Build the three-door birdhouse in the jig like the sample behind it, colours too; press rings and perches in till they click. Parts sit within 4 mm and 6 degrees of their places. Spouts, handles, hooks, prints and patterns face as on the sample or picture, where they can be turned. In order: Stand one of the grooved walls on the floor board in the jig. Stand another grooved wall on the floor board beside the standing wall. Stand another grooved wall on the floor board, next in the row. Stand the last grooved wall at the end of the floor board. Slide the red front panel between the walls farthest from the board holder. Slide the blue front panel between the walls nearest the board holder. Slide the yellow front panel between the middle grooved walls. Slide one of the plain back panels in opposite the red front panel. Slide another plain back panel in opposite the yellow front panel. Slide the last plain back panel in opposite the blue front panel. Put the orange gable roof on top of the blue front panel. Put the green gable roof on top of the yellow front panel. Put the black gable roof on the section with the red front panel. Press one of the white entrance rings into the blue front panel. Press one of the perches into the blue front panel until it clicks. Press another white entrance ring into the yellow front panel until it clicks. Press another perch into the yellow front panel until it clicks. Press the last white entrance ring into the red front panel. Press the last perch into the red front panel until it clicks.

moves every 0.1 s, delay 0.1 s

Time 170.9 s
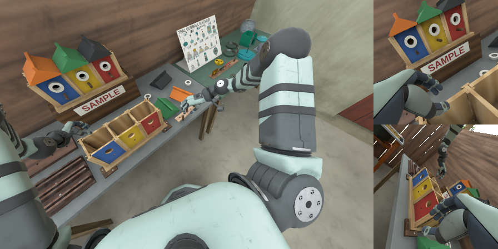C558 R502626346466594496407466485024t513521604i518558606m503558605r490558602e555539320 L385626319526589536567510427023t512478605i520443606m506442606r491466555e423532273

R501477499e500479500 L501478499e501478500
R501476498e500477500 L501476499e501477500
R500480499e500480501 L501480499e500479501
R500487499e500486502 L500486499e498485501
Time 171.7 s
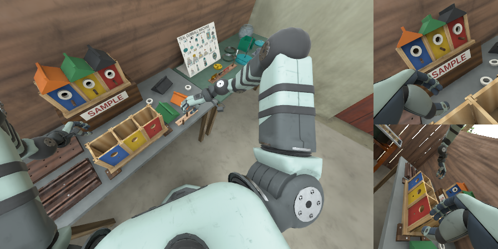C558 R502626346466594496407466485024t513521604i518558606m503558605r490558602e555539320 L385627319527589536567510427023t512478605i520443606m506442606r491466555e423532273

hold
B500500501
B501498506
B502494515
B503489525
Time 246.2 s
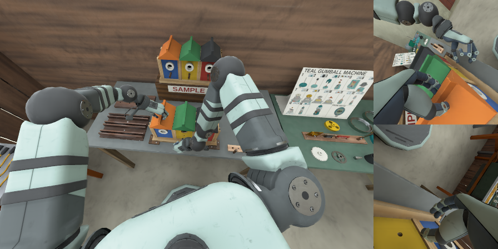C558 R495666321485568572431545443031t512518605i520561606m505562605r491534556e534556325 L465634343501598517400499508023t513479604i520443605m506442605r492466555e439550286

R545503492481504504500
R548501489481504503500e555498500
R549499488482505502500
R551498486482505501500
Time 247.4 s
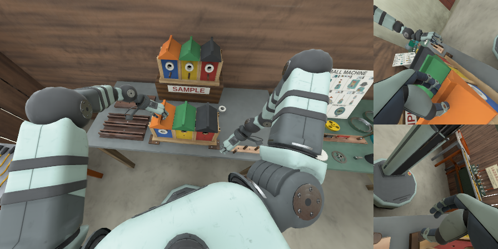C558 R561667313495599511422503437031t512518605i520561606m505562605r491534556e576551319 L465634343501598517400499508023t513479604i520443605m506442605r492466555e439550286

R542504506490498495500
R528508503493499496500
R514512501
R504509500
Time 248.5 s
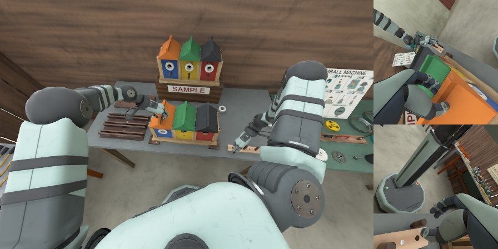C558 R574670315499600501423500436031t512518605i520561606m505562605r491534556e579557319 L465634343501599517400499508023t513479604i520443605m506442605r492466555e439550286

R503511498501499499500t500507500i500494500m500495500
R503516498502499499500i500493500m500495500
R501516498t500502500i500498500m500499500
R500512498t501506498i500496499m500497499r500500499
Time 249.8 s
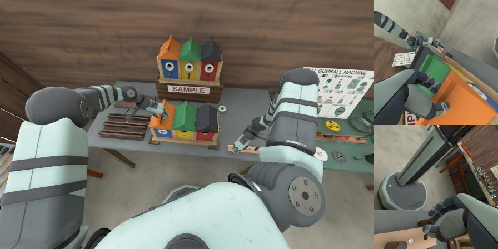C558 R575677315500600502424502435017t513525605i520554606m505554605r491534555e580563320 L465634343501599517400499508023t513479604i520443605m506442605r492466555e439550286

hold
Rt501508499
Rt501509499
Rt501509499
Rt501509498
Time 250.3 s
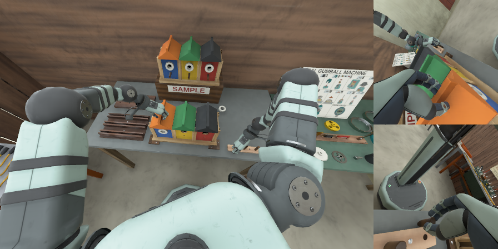C558 R575677315500600502424502435010t514531604i520554606m505554605r491534555e580563320 L465634343501599517400499508023t513479604i520443605m506442605r492466555e439550286

Rt501511496
Rt500512496
Rt500512495
Rt499512495
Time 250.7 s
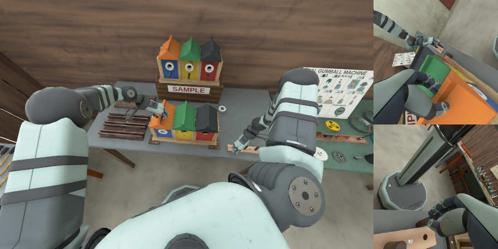C558 R575677315500600502424502435006t515538602i520555606m505557606r491534555e580563320 L465634343501599517400499508023t513479604i520443605m506442605r492466555e439550286

Rt499512494i500498499m500495498
Rt499512494
hold
hold
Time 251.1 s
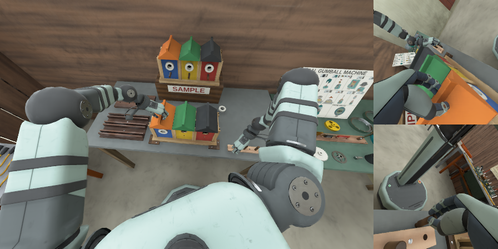C558 R575677315500600502424502435004t514542601i520556606m505560607r491534555e580563320 L465634343501599517400499508023t513479604i520443605m506442605r492466555e439550286

R499491499 L500503500501501500500t500497500i500503500m500503500
R496482498 L500506501t500498500i500501500m500501500
R484477497504499499500 L500508500t501491498i500504499m500504499r500500499
R470478496508498498500e482468499 L499508498t500499500i500502500m500502500r500500501
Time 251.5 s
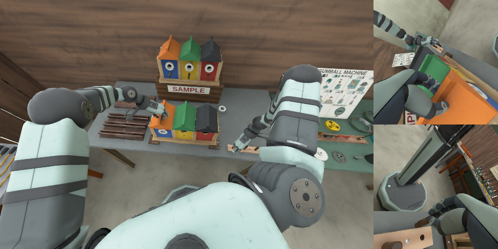C558 R574672315501600503424502435004t514542601i520556606m505561607r491534555e577556320 L465635344501598518400499509020t513477604i520444605m506444605r492466555e439552287

R457482494512497498500 L498508497t500497500i500502500m500502500r500499500
R449488493514496498500 L498510497t500495499i500503499r500500499
R446492494515496497500 Lm500501499r500500498
R445494495515496498500 L498510497r500500497
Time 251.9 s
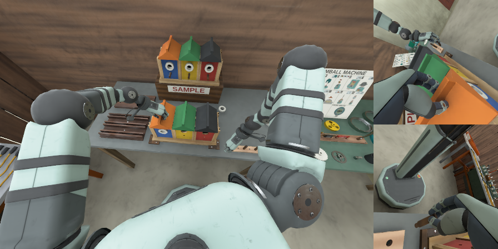C558 R555665314503598521427517433004t514542601i520556606m505561607r491534555e565545321 L465636344501598519400500509018t512476604i519445605m506446605r492466555e439552287

R445497497516495499500 L498510497t501495499i500503500
R446500498517495500500
R447504499518495501500
R449508501519494503500
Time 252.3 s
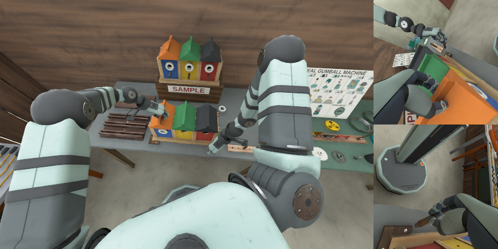C558 R532664313502590544432534435004t514542601i520556606m505561607r491534555e550545323 L465636344502598519400500509017t512475604i519444605m506446604r492466552e439552287

R451510503519494503500
R452511504518494503500
R452511503518495502500
R452510503519496502500
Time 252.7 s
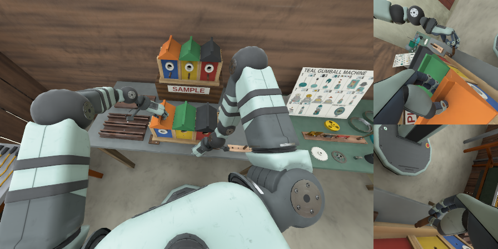C558 R511667315494575566436548440004t514542601i520556606m505561607r491534555e533554325 L465636344502598519400500509017t512475604i519444605m506446604r492466552e439552287

R453509502519496502500
R454508502519497502500e448519482
R457507501518499501500e458521483
R460506501517500501500e471530489
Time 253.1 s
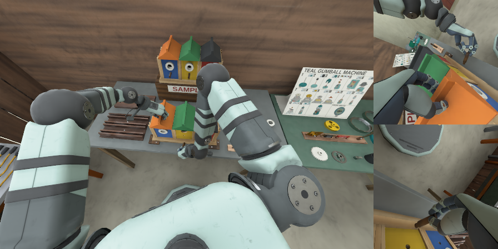C558 R492670316489555583437561452004t514542601i520556606m505561607r491534555e512563318 L465636344502598519400500509017t512475604i519444605m506446604r492466552e439552287

R461505502517500501500e483539494
R462504503518501500500e488550491
R463503504518501500500e492552491
R465503506517501500500e496548490
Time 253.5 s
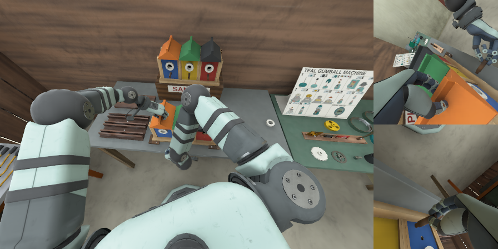C558 R475671317490533594436570469004t514542601i520556606m505561607r491534555e506581315 L465636344502598519400500509017t512475604i519444605m506446604r492466552e439552287

R474503510513501500500e495529490
R488503514507501499500e494505494
R497501514e496491499
R501501508
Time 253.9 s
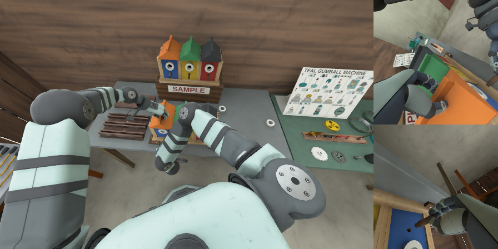C558 R466671322491518598436574481004t514542601i520556606m505561607r491534555e504587312 L465636344502598519400500509017t512475604i519444605m506446604r492466552e439552287

R501501502500499500500
hold
hold
R501502504500496501500e500489502
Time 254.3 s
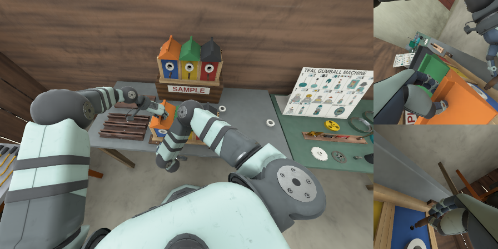C558 R466671323490518598436574480004t514542601i520556606m505561607r491534555e504586312 L465636344502598519400500509017t512475604i519444605m506446604r492466552e439552287

R502502507499492502500e496476501
R503502508499491503500e488472496
R503501508499492502500e484475491
R501500506499495501500e490484493
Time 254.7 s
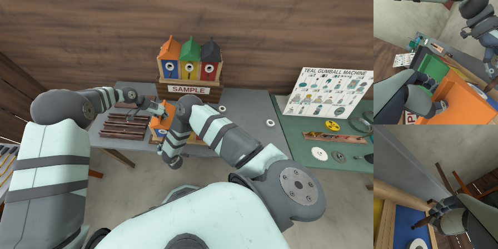C558 R466672326480518596436572473004t514542601i520556606m505561607r491534555e500576311 L465636344502598519400500509017t512475604i519444605m506446604r492466552e439552287

hold
hold
hold
hold
hold
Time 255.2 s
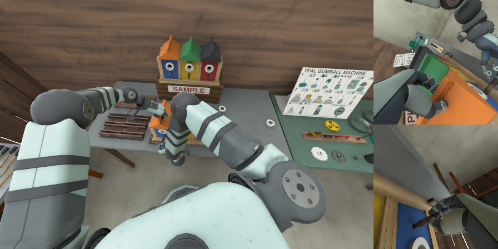C558 R466672327477519595437572471004t514542601i520556606m505561607r491534555e499575310 L465636344502598519400500509017t512475604i519444605m506446604r492466552e439552287

hold
R501502500
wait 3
R500501501501500500500
R500501502501501500500e507504505
R500502503501501500500e509505507
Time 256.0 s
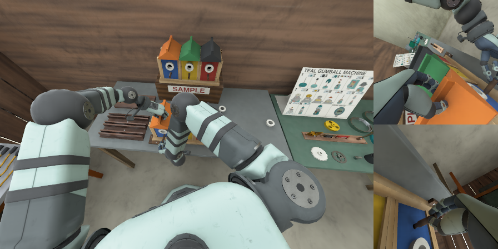C558 R467672327477518596437572471004t514542601i520556606m505561607r491534555e500576311 L465636344502598519400500509017t512475604i519444605m506446604r492466552e439552287

R500501503e508503505
R500501503e504500504
R500501503e502499502
hold
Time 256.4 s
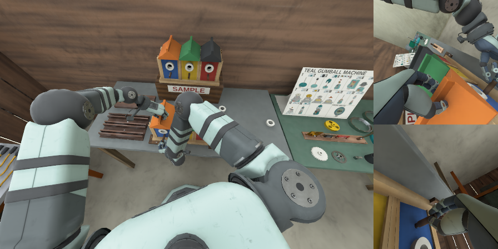C558 R467672328478517596437572472004t513542601i520556606m505561607r491534555e503576313 L465636344502598519400500509017t512475604i519444605m506446604r492466552e439552287

R500500501
hold
R500501500
hold
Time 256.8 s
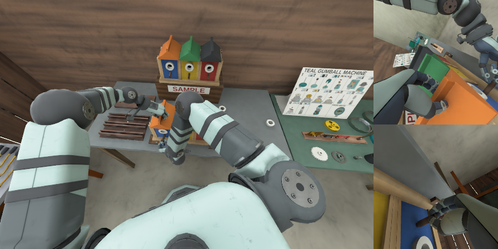C558 R467672329478517596436572472004t513542601i520556606m505561607r491534555e503576313 L465636344502598519400500509017t512475604i519444605m506446604r492466552e439552287

R500501502
R500501504e503499503
hold
hold
hold
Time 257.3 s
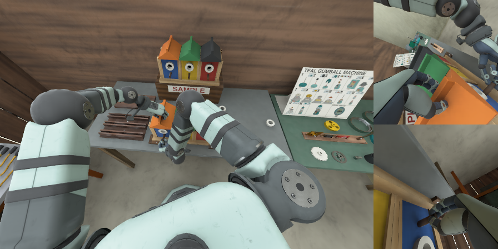C558 R467672330478517596437572472004t513543601i520557606m505561607r491534555e503576313 L465636344502598519400500509017t512475604i519444605m506446604r492466552e439552287

Rt497490503i500505500m500504500
Rt497488504i500506501
Rt497487504i499506501m501505500
R500501500t498489502i499505500m500504500
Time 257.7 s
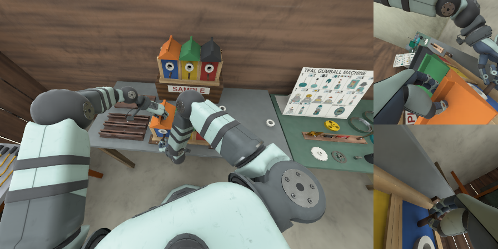C558 R467672330478517596437572472016t511534603i520561606m505564607r491534555e503576313 L465636344502598519400500509017t512475604i519444605m506446604r492466552e439552287

Rt498495500i498503499m499503499
Rt499499500i498503499m499503499
Ri499504500m499503499
Rt500502500i499505500m499503499
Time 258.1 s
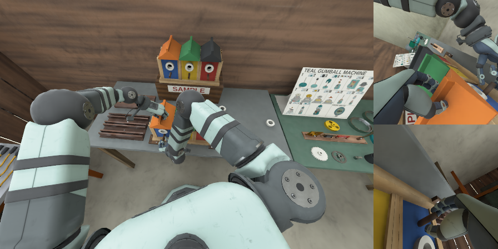C558 R467672330478517596437572472027t509528604i518566606m504568606r491534555e503576313 L465636344502598519400500509017t512475604i519444605m506446604r492466552e439552287

Ri500504500
Ri500503500
Ri500503500
hold
R500501499
R499501495
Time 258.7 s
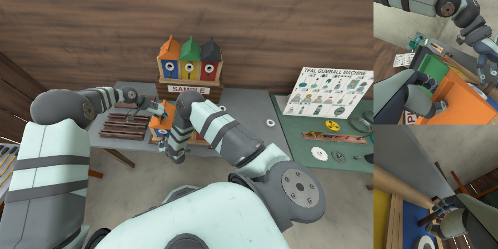C558 R467672330478517596437572472030t509529604i518572606m503571605r491534555e503576313 L465636344502598519400500509017t512475604i519444605m506446604r492466552e439552287

R499501490e506506505
R499501486e509510506
R499501485501501500500
R498500487502503500500
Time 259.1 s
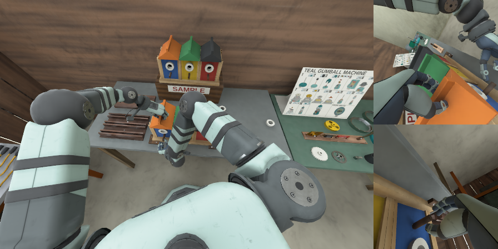C558 R466671325478517596436572473030t509529604i518572606m503571605r491534555e506580315 L465636344502598519400500509017t512475604i519444605m506446604r492466552e439552287

R499499491504507500500
R499497495506511499500
R500496499508513499500
R501495501509514498500
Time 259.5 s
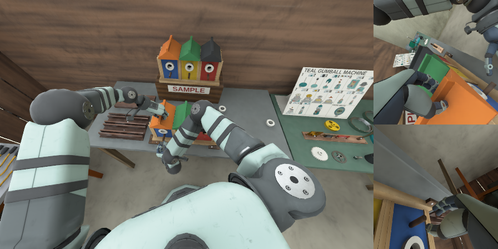C558 R467670323492510599434574488030t509529604i518572606m503571605r491534555e518598318 L465636344502598519400500509017t512475604i519444605m506446604r492466552e439552287

R501495500509513498500
R502497502507511498500
R501498503505507499500
R500499503
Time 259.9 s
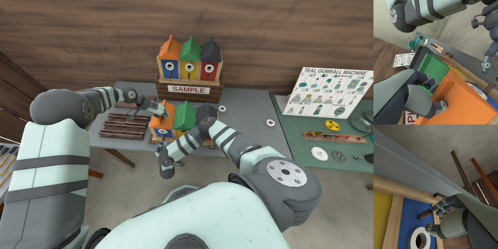C558 R468668324508500600436577506030t509529604i518572606m503571605r491534555e525613312 L465636344502598519400500509017t512475604i519444605m506446604r492466552e439552287

hold
hold
hold
R501501503
R502500508
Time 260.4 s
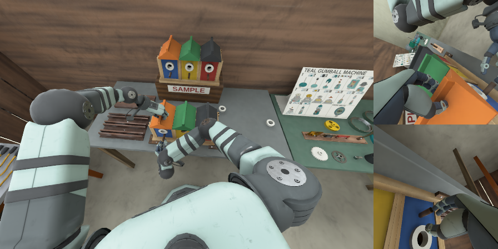C558 R468667324509499600436577506030t509529604i518572606m503571605r491534555e525612313 L465636344502598519400500509017t512475604i519444605m506446604r492466552e439552287

R503500510
R503499510500501500500i500499499
R503499510
R502500509i499496499
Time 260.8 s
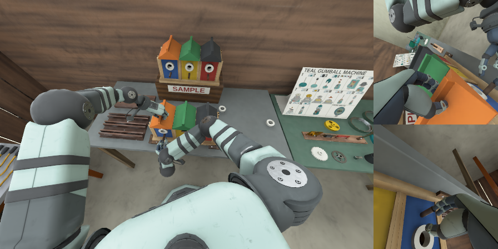C558 R469667326508501600436576505031t509529604i518574605m503571605r491534555e525610315 L465636345502598519400500509017t512475604i519444605m506446604r492466552e439552288

Ri499493500
Ri499491501
Ri500490502
R502499511i500492502
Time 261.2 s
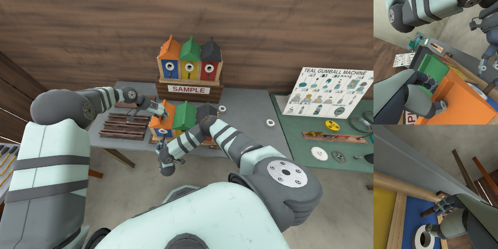C558 R469667326508502600436577504029t509529604i517571605m503571605r491534555e525610315 L465636345502598519400500509017t511475604i519444605m506446604r492466552e439552288

R503499515i500493502
R504498519i500498502
R504498521i501500501
R505498522i501503499
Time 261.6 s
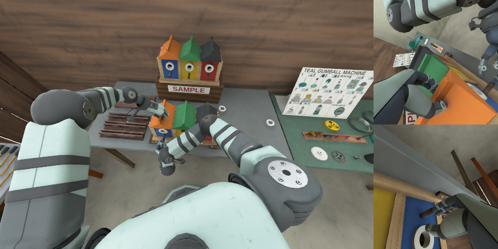C558 R469667327507503600435576502028t509529604i517570607m503571605r491534555e525609316 L465636345502598519400500509017t511475604i519443605m505446604r492466552e439552288

Ri502507498
R504500522i501508497
Ri501506497
R504501519i501505499
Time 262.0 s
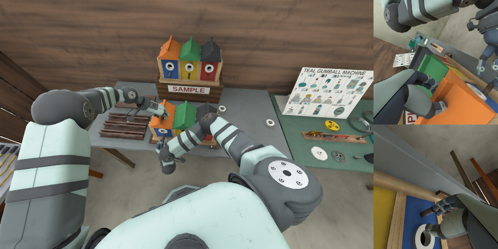C558 R469667328507504600435576501030t509529604i518573603m503571605r491534555e525608317 L465636345502598519400500509018t510475604i519443605m505446604r492466552e439552289

R503501512i500500502
R501502504i500492503
R499503497i500492503
R499503492i500492503
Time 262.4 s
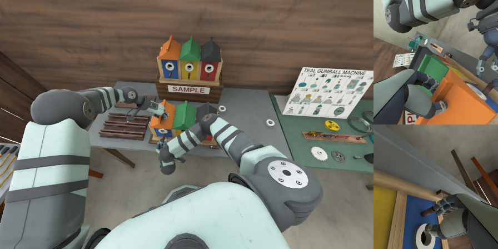C558 R469667327508502600435576504030t509529604i518572604m503571605r491534555e525611315 L465636344502598519400500509018t511475604i519443605m506446604r492466552e439552288

R499502492i500492502
R499501495i500502501
Ri500505500
Ri500506499
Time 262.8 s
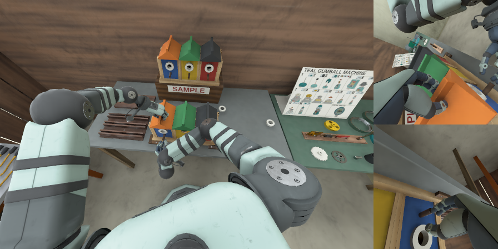C558 R468667324509500600436576506027t509529604i518567606m503571605r491534555e525613313 L465636344502598519400500510018t511475604i520443605m506446604r492466552e439552287

Ri500504499
R499502495 L499503499t502497499
R498503489 L499493500t502500500i500502500m500498501r500500502
R497503486 L500479501t501503501i500500499m500497501r500500503
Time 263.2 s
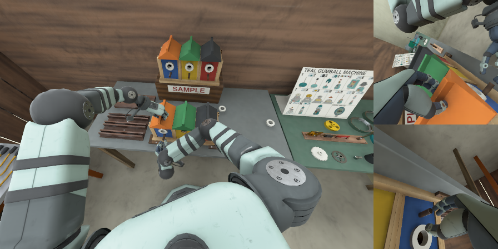C558 R468667322509500600436577506029t509529604i518572605m503571605r491534555e525615311 L465635344501598518400500509017t512474603i520443605m506446604r492466552e439551287

R497502485 L501465500t500505501i500498500m500496501
R499501489 L501465499
L501474499
L500487500
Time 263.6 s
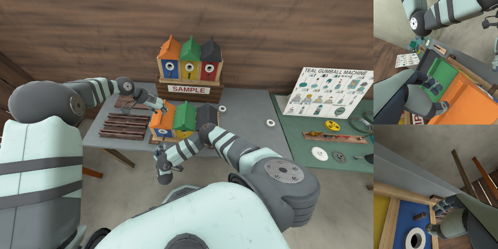C558 R467668318509499600436577506030t509529604i518572605m503571605r491534555e525617309 L465622344501598518400499509023t512478604i520443605m506442605r491466555e439543284

L500496500
R500501500
hold
hold
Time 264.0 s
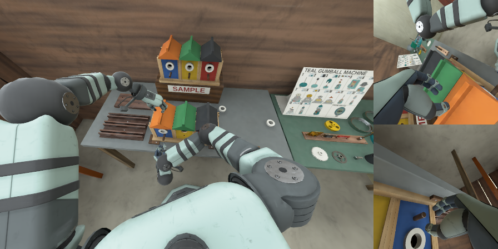C558 R467668318509499600436577506030t509529604i518572605m503571605r491534555e525617309 L465620344501598518400499509024t512479604i520443605m506442605r491466555e439542283

hold
L500501499
L499501499
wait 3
B499498501
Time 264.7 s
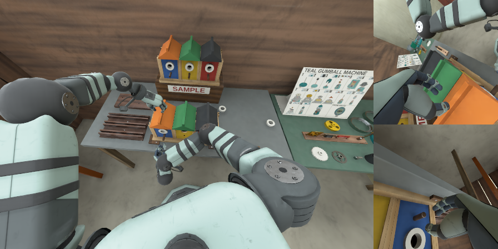C558 R467668318509500600436577506030t509529604i518572605m503571605r491534555e525617308 L465620344501598518400499509024t512479604i520443605m506442605r491466555e439543283

B497491505
B493478511
B488464517
B484453522
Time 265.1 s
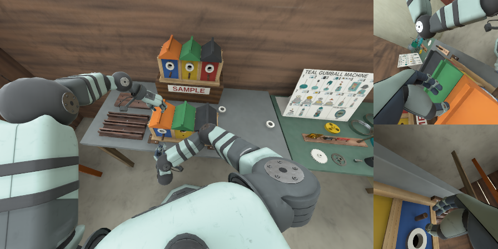C558 R468668318509499600436577506030t509529604i518572605m503571605r491534555e526617308 L465620344501598518400500509024t512479604i520443605m506442605r491466555e441542283

B482445526
B482441528
B482441529
B483446527
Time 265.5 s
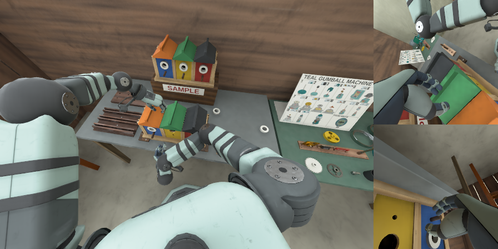C558 R467668318509500600436576506030t509529604i518572605m503571605r491534555e524617309 L465620344501598518400499509024t512479604i520443605m506442605r491466555e438543283

B485453523
B488464518
B492477512
B496490505
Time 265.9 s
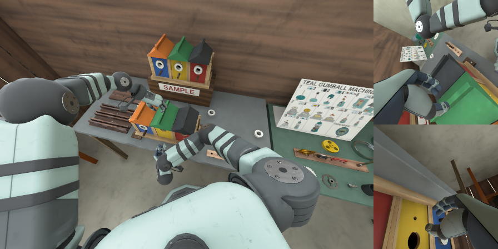C558 R466668318509500600436576506030t509529604i518572605m503571605r491534555e523617309 L464620344501598518400499509024t512479604i520443605m506442605r491466555e437543283

hold
hold
hold
hold
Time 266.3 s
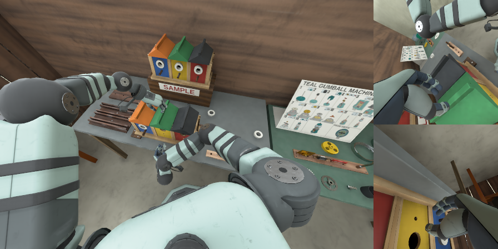C558 R467668318509500600436577506030t509529604i518572605m503571605r491534555e525617308 L465620344501598518400499509024t512479604i520443605m506442605r491466555e439543283

hold
hold
hold
R505501498497500501500t503487500i502491500m502492500 L500503499500503500500
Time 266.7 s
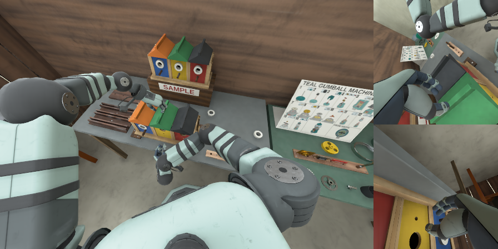C558 R467668318509500600436577506030t509529604i518572605m503571605r491534555e525617308 L465620344501598518400499509024t512479604i520443605m506442605r491466555e439543283

R511501497493501502500t503483500i502494500m502496500 L500506500500506500500
R519502497489501503500t503482500i502500500m502501500 L501509500500509500500
R524501497486501504500t501485500i501507500m500507500 L501512498500511500500
R528501495484501505500t500487500i500510500m500510500 L501515498500509500500
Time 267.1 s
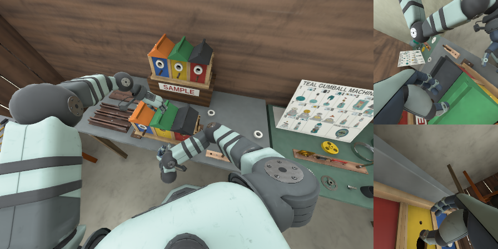C558 R474669317510515598433574496047t513510605i520570605m505570605r491534555e535618311 L465624344503598518402499521024t512479604i520443605m506442605r491466555e437549285

R529502495482501505500t500488500i500511500m500511500 L500515498500505500500
R530502495482501505500t500491500i500509500m500509500 L500509498
R530502496482501505500i500505500 L500503499
R530502496482501505500
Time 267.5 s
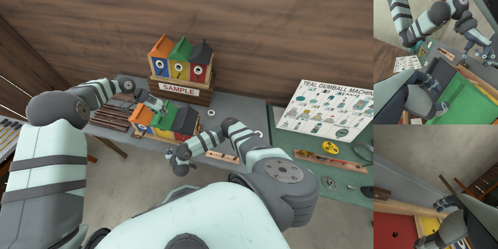C558 R486670315509540591427565478071t512498605i520581605m505581606r491534555e551613316 L465627344504598517403499526024t512479604i520443605m506442605r491466555e436553287

R530502496481501505500
R531503496481501504500
R531503497481501504500
R531502497481500505500
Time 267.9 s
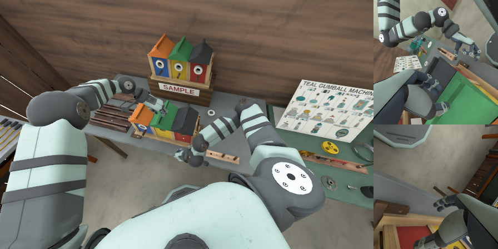C558 R499672313507564576423552463072t512497605i520582605m505582606r491534555e564592324 L465628344504598517403499526024t512479604i520443605m506442605r491466555e436553286

R532501498481501506500
R534500500482503507500
R536498504483505507500
R539494510486508507500
